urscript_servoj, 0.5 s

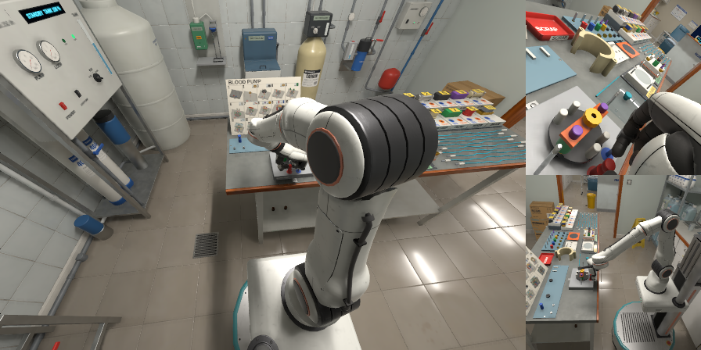R joints -13 9 119 -68 74 96, 542 -44 68, 0 -7 -100, 22 -97 6, 10, tips 24 44 154, 25 88 156, 9 63 96, -14 58 84, -31 59 76. Torso joints 459. Base. Camera 17 148 671, 63 -7 -77, -11 -99 0
servoj([-0.2219, 0.1604, 2.0758, -1.1837, 1.2876, 1.6762])
rq_move(236)
set_thumb([0.024, 0.044, 0.154])
set_index([0.025, 0.088, 0.156])
set_middle([0.009, 0.063, 0.096])
set_ring([-0.014, 0.058, 0.084])
set_little([-0.031, 0.059, 0.076])
set_torso([0.459])
set_base([0.000, 0.000, 0.0000])

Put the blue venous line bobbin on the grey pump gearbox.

servoj([-0.2315, 0.1278, 2.0173, -1.1802, 1.3690, 1.5747])
rq_move(231)
set_thumb([0.024, 0.043, 0.154])
set_index([0.024, 0.091, 0.156])
set_middle([0.009, 0.062, 0.105])
set_ring([-0.014, 0.058, 0.091])
set_little([-0.030, 0.055, 0.084])
set_base([0.000, 0.000, 0.0005])
